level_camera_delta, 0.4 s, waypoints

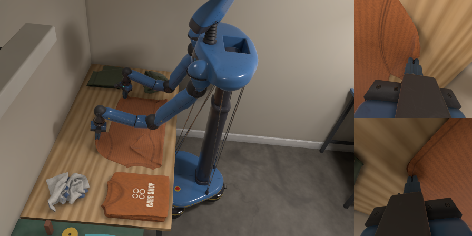R -259 1444 1839, -8 100 1, 79 7 -62, 2. L -373 1416 1363, -15 99 0, -98 -15 -16, 4. Base. Camera 1479, 7 66 75, 100 -10 0

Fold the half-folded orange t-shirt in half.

R514483500503481508498 L536457499500505517497
